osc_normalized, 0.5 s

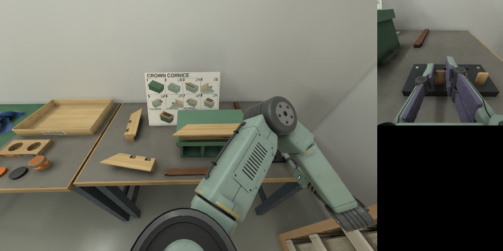R 533 -479 855, 97 -6 -24, -6 -100 1, 19. Base. Camera 238 -7 1350, 72 -6 -69, -8 -100 0

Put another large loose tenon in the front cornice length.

[0.076, 0.163, 0.396, -0.055, 0.115, 0.015, 1.00, 0.000, 0.000, 0.000]
